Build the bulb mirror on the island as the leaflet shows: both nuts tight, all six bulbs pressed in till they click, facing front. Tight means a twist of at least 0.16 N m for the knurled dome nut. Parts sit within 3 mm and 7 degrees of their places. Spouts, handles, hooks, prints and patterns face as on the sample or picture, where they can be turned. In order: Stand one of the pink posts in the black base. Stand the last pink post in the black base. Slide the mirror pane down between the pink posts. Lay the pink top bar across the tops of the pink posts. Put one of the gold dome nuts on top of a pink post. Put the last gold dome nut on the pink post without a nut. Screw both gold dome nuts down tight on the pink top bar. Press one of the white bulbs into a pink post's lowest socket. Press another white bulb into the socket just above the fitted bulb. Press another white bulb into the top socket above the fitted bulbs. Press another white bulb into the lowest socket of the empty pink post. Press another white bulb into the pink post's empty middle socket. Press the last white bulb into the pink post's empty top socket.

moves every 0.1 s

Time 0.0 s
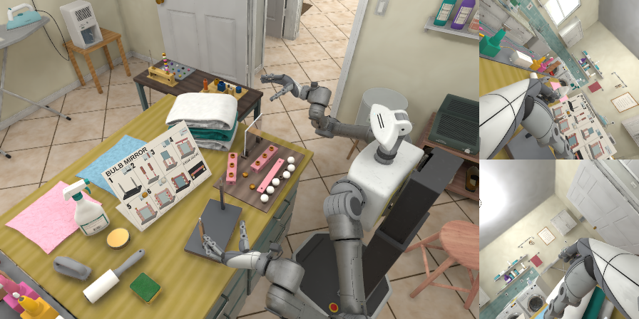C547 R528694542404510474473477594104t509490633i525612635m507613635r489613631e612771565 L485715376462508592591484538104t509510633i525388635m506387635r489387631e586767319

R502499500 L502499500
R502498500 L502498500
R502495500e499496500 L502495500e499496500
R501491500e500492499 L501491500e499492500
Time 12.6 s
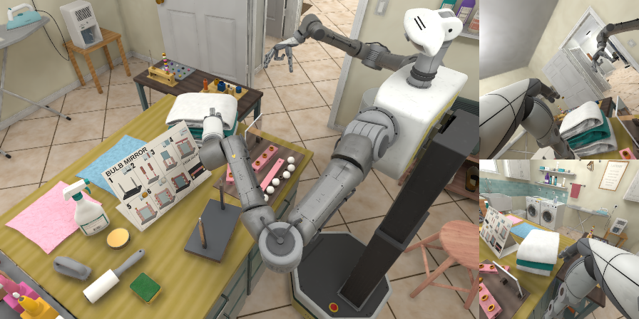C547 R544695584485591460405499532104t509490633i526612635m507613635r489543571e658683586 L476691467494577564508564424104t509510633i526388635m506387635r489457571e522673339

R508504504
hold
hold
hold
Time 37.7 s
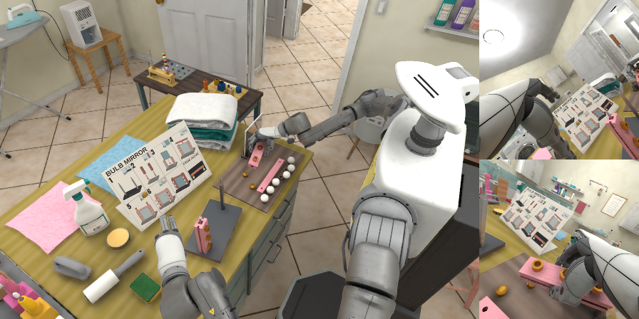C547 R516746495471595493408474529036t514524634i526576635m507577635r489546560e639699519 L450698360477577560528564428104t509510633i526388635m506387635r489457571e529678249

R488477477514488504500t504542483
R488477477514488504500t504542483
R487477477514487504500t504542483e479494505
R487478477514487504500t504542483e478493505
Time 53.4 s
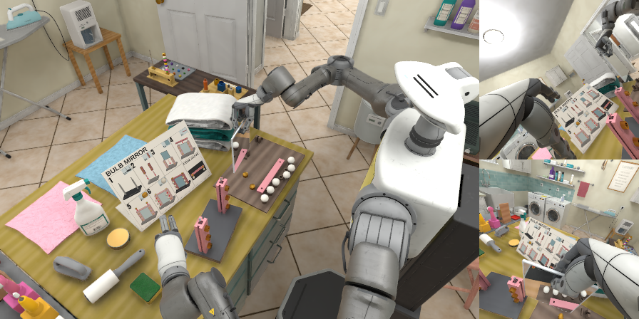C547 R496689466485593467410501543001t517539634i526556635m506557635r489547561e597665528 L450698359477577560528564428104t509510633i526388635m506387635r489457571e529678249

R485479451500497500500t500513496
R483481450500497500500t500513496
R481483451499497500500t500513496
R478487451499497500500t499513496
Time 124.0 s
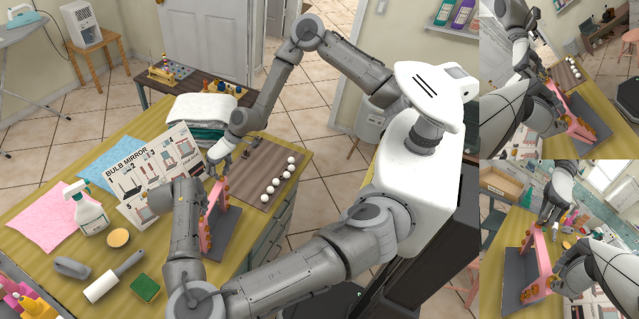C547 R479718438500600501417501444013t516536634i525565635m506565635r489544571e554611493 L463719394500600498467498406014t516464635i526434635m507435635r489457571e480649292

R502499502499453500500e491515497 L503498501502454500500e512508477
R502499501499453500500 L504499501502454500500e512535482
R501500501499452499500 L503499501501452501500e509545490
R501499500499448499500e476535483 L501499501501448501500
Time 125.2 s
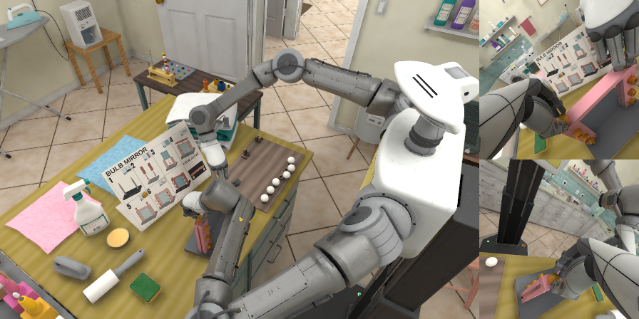C547 R479721438500600501530501405016t516534634i525566635m506565635r489544571e541633483 L463721394500600499581499441016t516465635i526434635m507433635r489457571e484672290

R502501501499557500500 L501502500500557500500
R502501501499553501500t501503500 L501502499501553499500
R502501501499549501500m501500500 L501501499501548499500i500501501
R502500500499547501500t501504500m501500500 L500501499501546499500m500502500
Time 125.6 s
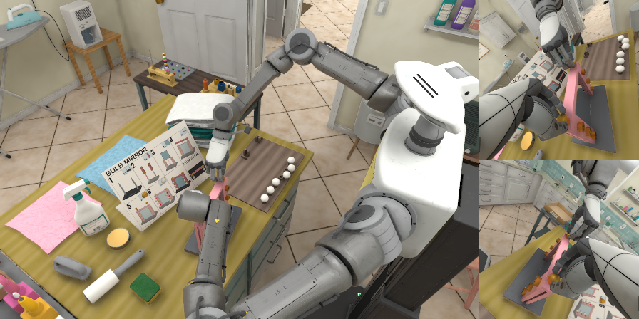C547 R479721439500600501456501410016t516534635i525566635m507566635r489544571e551623495 L463721394500600498517499401016t516466634i526434635m507433635r489457571e485656285

R502501500499546501500 L500501500501546499500t500498500i500502500
R502501499500547501500t501504499i501499500 L501501500501546499500
R501501498500551500500e492475476 L501501500500551499500
R501501498500555500500 L501501500500555499500t501497499
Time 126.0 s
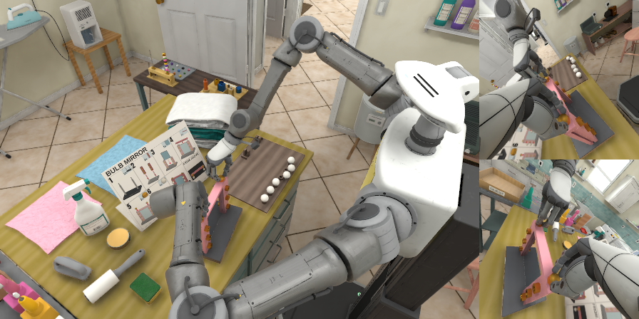C547 R479721438500600499409500459016t516533635i526566635m507566636r489544571e552611490 L463721394499600499450499413016t516466634i526434636m507434635r489457571e479654294

R501500500500557501500t501506498m499500499e484491471 L501501501500558499500m500502500
R501500500501558501500i499500500e482504475 L502501501500558499500t501496499
R502501500501558500500 L502501501500558500500t501496500e486504557
R503500500502554499500t501508499m500500501 L502500501499554500500i499501499
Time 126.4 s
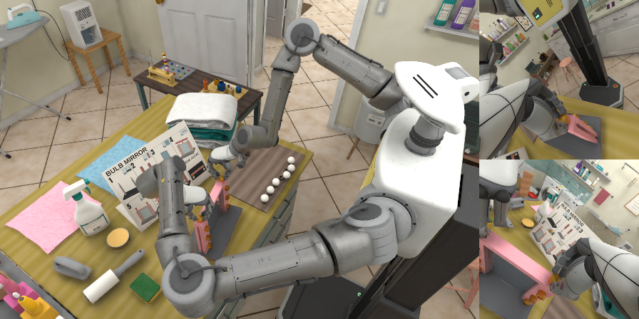C547 R479721439500600498408501540016t516533634i526565635m506566635r489544571e545609478 L463721394500600501402500478016t516466634i526435636m507435635r489457571e473658314

R502494500502535500500 L502494501499535500500t501495499
R502490500t501507499 L502490501t501494499e497494516
R502491500 L503491501499503500500
R503495500t500502499 Lt500499500i501499501
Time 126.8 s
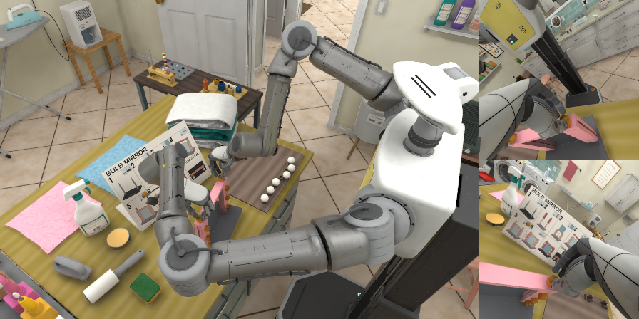C547 R479719438500600500425500566010t517540634i525566635m507566636r489544571e543607471 L463719394500600500400500509010t517461634i525435635m507436635r489457571e471656322

Rt499497501 Lt500502501m500499500
Rt499496501 Lt499503500
Rt499496501
hold
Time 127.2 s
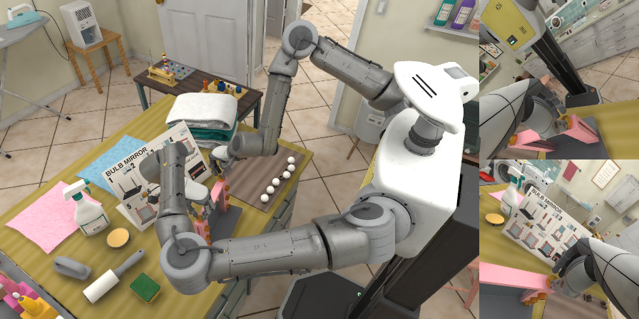C547 R479718438500600500425500566013t516537634i525566635m507566636r489544571e543607471 L463718394500600500400500509013t516464634i526434636m507435635r489457571e471656322

R502499501500488500500t500499500 L501499500500487500500t500501500
R502499501500466500500e512504528 L502499501500465500500
R502499501500450500500 L502499501500449501500
R503500501499443500500e523511547 L502498500500443500500e511493452
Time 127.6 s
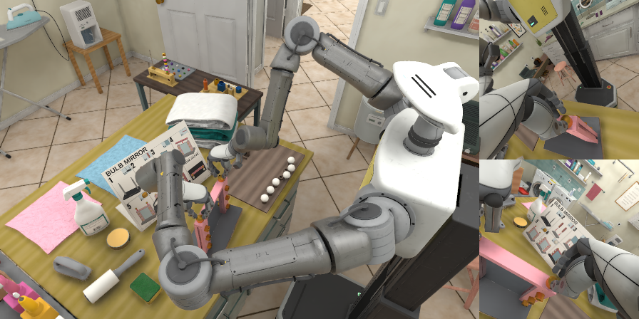C547 R478718438500600501405500530014t516536634i525566635m507566636r489544571e547608480 L463719395500600499405500467014t516464634i526434636m507435635r489457571e473655312

R503500502499442500500 L502498499501442500500
R503500502499442500500 L501499499501442500500
R503499502499445500500 L501500499501446500500e516486460
R502499502499450500500 L501499500501451501500
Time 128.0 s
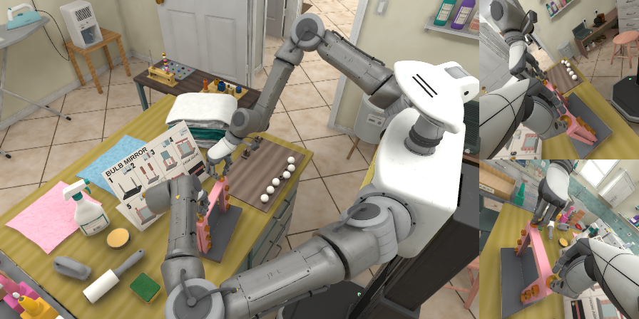C547 R479718438500600501413501450014t516536634i525566635m507566636r489544571e554611492 L463719394500600498459498409014t516464634i526434636m507435635r489457571e480650293

R502500502499454500500 L502499500501454501500
R502500501498455499500e495509497 L503499501502456500500e511516480
R502500501499455499500 L503499501502456501500e510538486
R501499500499452499500e480529486 L503499501501452501500
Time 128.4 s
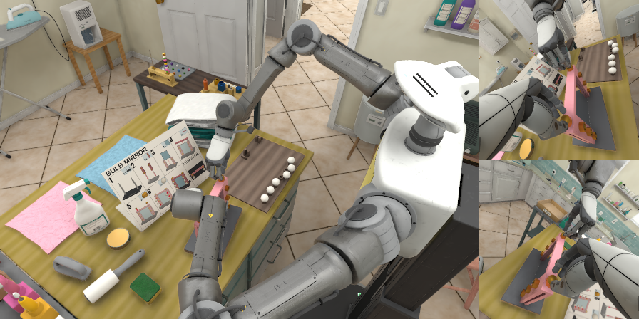C547 R479718439499600501462500407014t516536634i525566635m507566636r489544571e550615490 L463719394501600499523498403014t516464634i526434636m507435635r489457571e485654284

R501499500499448499500e476543485 L502499501501447501500
R502500502500444499500e473545476 L501499502501444501500
R502501503500443499500e470544464 L501499502500442501500
R502503501500454499500 L502501501500453502500
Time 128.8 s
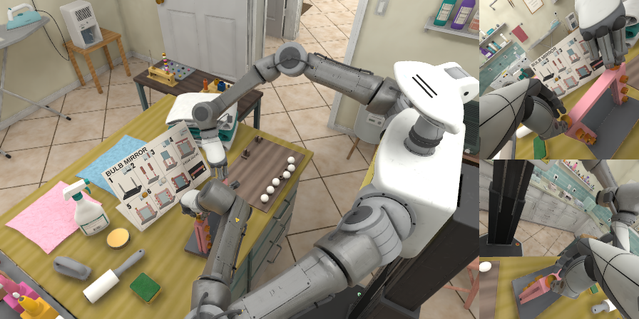C547 R479718439499600499539500408014t516536634i525566635m507566636r489544571e540631481 L463719394502600500586499449014t516464634i526434636m507435635r489457571e483669291

R502507500501475499500 L502506501499474502500
R503509500501502500500 L502509500499502501500
R503505500501531500500 L502506500499531501500
R503503501500550500500 L502504500499550501500
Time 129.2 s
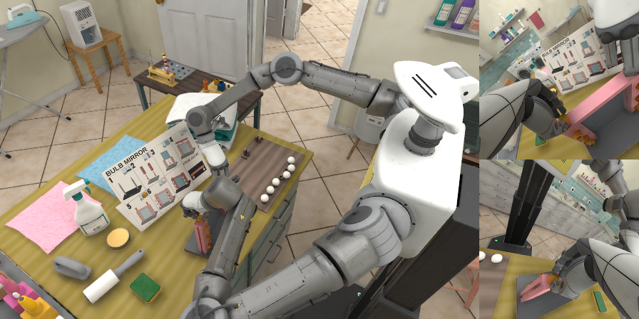C547 R479721438500600501541501409016t516534635i526566635m507566636r489544571e539634480 L463721395500600500587500451015t516465634i526434636m507434635r489457571e483672292

R502502501499557500500 L501503500500557500500
R502501501499556500500 L501503499500556499500
R502501501499551500500t500503499 L500503499501551499500i499500499
R502501500499548501500i500499500 L500502499501547499500
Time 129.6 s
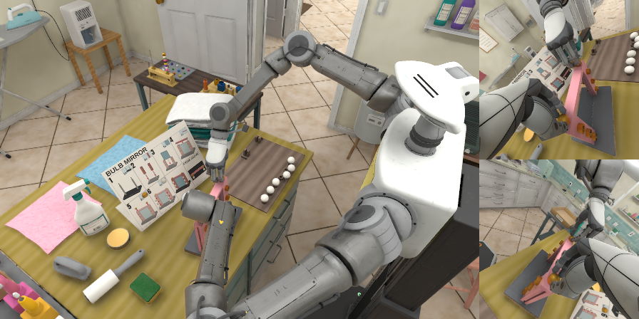C547 R479721439501600501465501406016t516534635i526566636m507566636r489544571e550624494 L463721395500600499526499403015t516466634i526434636m507434635r489457571e485657285

R502501500499546501500 L500502499501545500500
R502501500499546501500t501504500 L500502499500545500500t500498500
R502501499500548501500 L500502500500548499500t500497500i500501500
R501501499500553500500t501504499 L501501501500553499500
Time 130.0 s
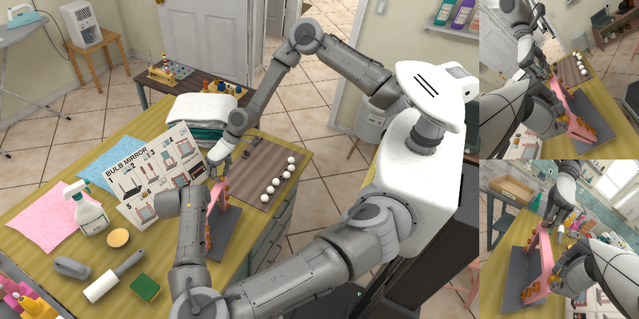C547 R479721439500600500414500449016t516534635i526566636m507566636r489544571e553613492 L463721394499600499461499408016t516466634i525433635m507434635r489457571e480652292

R500501499500556500500t501505499e485482468 L501501500500557499500i500502500
R500501499501557501500e484499476 L501501500500558499500
R502501501501558500500 L502501501499558499500t501497500i500502500
R503502502501558500500t502508498 L502501502499558500500
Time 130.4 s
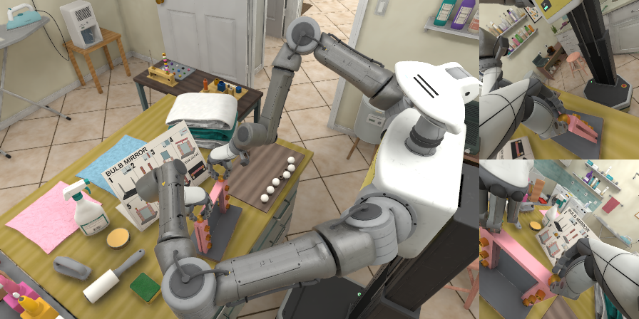C547 R479721438500600498404501529017t516533635i526565636m507566636r489544571e547609481 L463721394500600501406500466016t516466635i526434636m507434635r489457571e474657311

R503498500502547500500t501508498 L502498501499547500500i500502500m501501501e492502545
R503492499502525500500 L502493500499525500500t501496499
R501490500502498500500t501507498m500499499 L502491501499498500500m500501500
R502493501501469500500 L502492501499469500500t501496499m500502499
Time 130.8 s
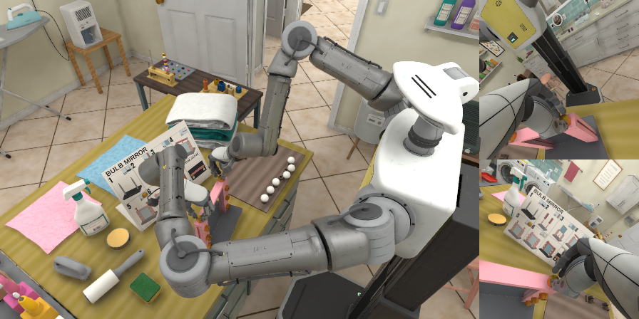C547 R478719438500600500421500562010t517540633i526565636m507566636r489544571e543607472 L463719394500600501400500503012t516463634i526436636m507434636r489457571e472657321

R503497501500451500500t500497501e520506542 L503496501499451500500t500501500i500499500m500501499
R504499501500444500500t499495501 L502498500500444500500m500500499
R503499501499442500500e521513540 L501499500501443500500e514489451
R502500501499442500500 L501499499501443500500t500501500
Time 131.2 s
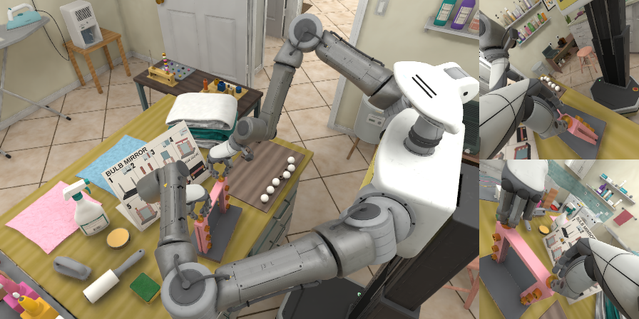C547 R479718438500600501400501490013t516536634i526565636m507565635r489544571e552609488 L463719395500600499425499434012t516463634i526435636m507435635r489457571e476654302

R502500502499445500500 L501499499501444501500t500501500
R502500502498450500500 L501500499501450501500
R502499501498454500500 L502499500502454500500
R501499501499455500500e488516494 L503499501502456500500e511515480
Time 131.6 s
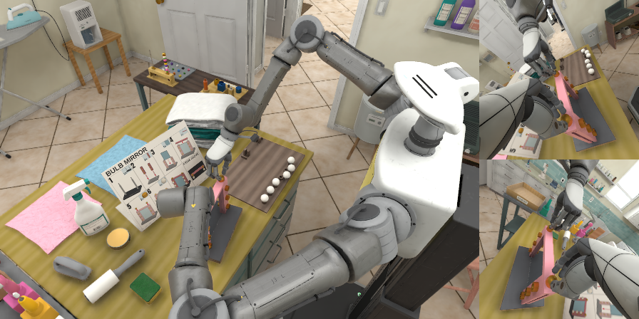C547 R479718438500600501433500425013t516536634i526565636m507565635r489544571e553613492 L463719394500600498491498400013t516464634i526435636m507435635r489457571e482649288

R501499501499455500500 L504499501501456501500e510537486
R501500501499453499500e480527486 L502500500501453501500e508544493
R502500500500448499500e476538483 L501499500501448501500
R502500501500444499500 L501499502501444502500
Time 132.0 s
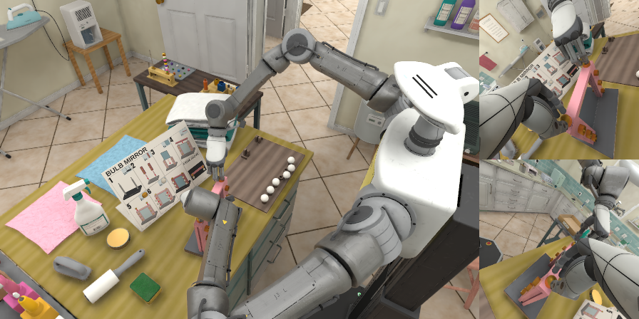C547 R479718438499600500497500400013t516536634i526565636m507565635r489544571e546623488 L463719394502600499556498417014t516464634i526435636m507435635r489457571e486663285

R502500502500443499500e471544466 L502499502500442502500
R501501501500452499500 L502500501500451501500
R502507500501473499500 L502506501500472501500
R503510499501500499500 L502509501499499501500
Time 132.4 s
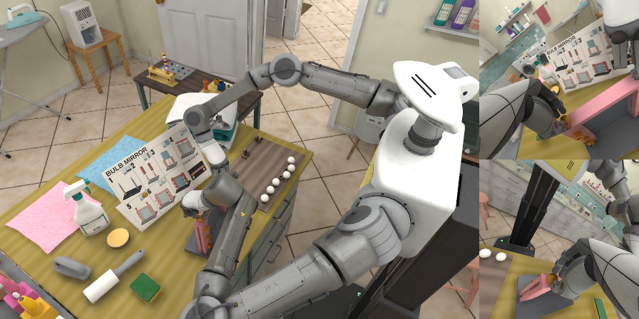C547 R478720439500600500558500418013t516536634i526565636m507565635r489544571e537635476 L463720395501600501595499468014t516464634i526435636m507435635r489457571e483676296

R503506499500529500500 L502506500499529501500
R503503501500549500500 L502504500499549501500
R502502501500556500500 L501503500500556501500m499501500e507462470
R501501501499556500500t500502500 L501502499500556500500
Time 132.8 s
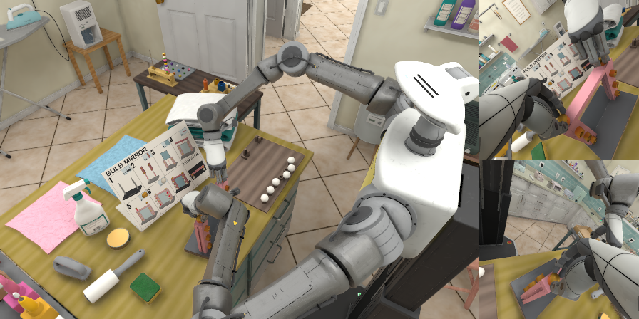C547 R479721438500600501504501400016t516534634i526565635m507565635r489544571e545630489 L463721395500600499562499422016t516466634i526434636m507434635r489457571e485666286

R502501501499552501500 L500502499501552499500
R502501501499549501500t501503500 L499502499501548499500t500498500
R502501500499547501500t501504500m500500501 L499501499501545500500
R501501500499546501500 L499501500500545500500t501497500
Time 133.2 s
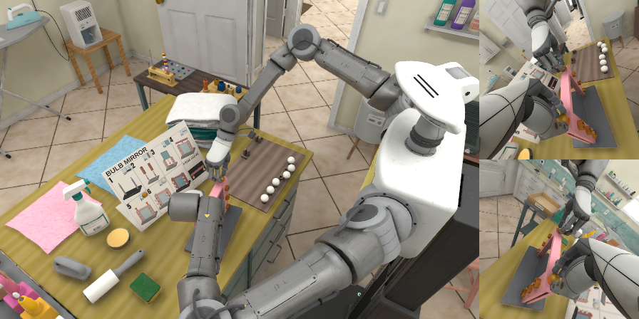C547 R479721439500600500437500422016t516534635i526566636m507566635r489544571e553619495 L463721394499600499496499400016t516466635i526434636m506434635r489457571e483652287

R501501499499548500500 L500501500500548499500m501501500
R501501499500552500500 L500501501500553499500t501497499
R500501498500556500500t501505499e484478464 L501501501500557499500t501496499i500502499
R500501499501558501500e483495472 L501501501500558499500
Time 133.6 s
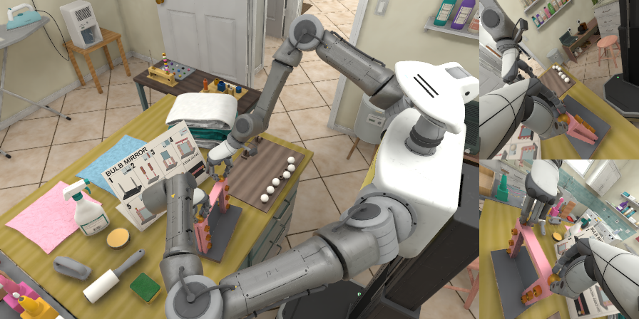C547 R479721438500600499401500485017t515532635i526565636m507566636r489544571e550608485 L463721394499600500429499429016t516466635i526434636m507434635r489457571e477655300

R502501501501558500500e481505473 L501501501500558499500i499502499m500502500
R503502501501558500500t502509498m500500499 L502501501499558500500t501495499e488506555
R503499500502549500500 L502498501499549500500
R502493498502527500500t502509498 L501493501499528500500
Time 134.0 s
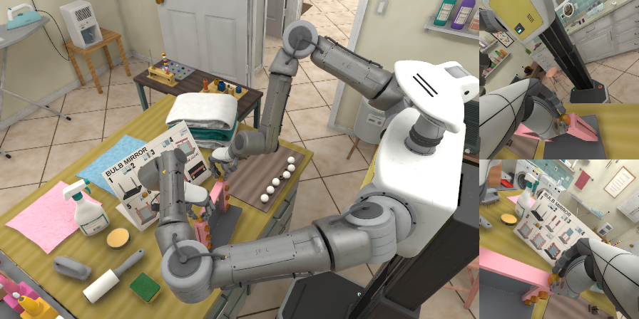C547 R479721439500600499420501560016t516533635i526566636m507566635r489544571e543608472 L463721394500600501400500501016t516466635i525434635m507435635r489457571e472658320

R501490499 L502490500m500501500
R502492500501502500500t501507498 Lt501495499
R503496501t500499500 L503496501t500501500i500500501
Rt499495501 Lt500503501i501499501m500499500
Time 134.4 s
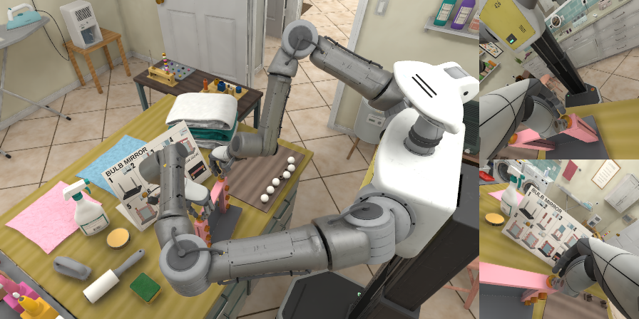C547 R479719438500600500425500566008t517541633i526565636m507566635r489544571e543606470 L463719394500600501400500509010t517461634i525435635m507435635r489457571e471657322

hold
L501499500
R502499500500498500500t500498500 L501499500500499500500t500501500
R502499500500481500500e506502515 L502499500500481500500e501497489
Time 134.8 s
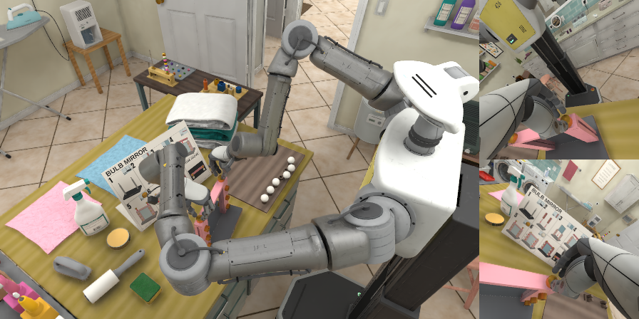C547 R479719438500600500424500565013t516536634i526565636m507566635r489544571e543606470 L463719394500600500400500508014t516464635i526435636m507434636r489457571e471657322

R501499501500460501500 L502499500500459500500
R502499501500447501500e521509546 L502498500500446500500
R504500501499443500500 L502498500501443500500
R503499501499442500500 L502499500501442500500e515489452
